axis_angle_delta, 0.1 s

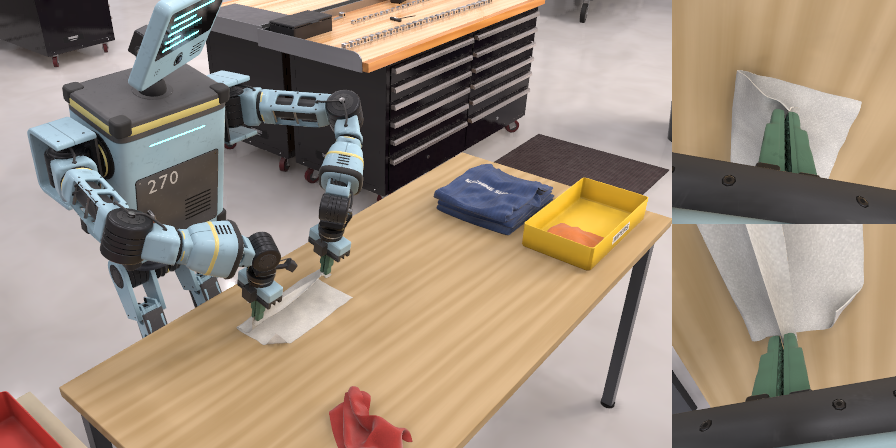R 430 -51 72, -21 0 -98, 98 1 -21, 3. L 422 204 73, -19 1 -98, 98 0 -19, 2. Base. Camera 1522 -909 1138, -59 62 -51, 73 68 -2

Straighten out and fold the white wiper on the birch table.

right position: 1.5 0.1 -1.6; rotation: -0.07 1.00 -0.01 1.6; gripper: 0.4
left position: 1.4 0.3 -1.6; rotation: 0.08 1.00 0.00 1.9; gripper: 0.3
base: 0.0 0.0 0.0
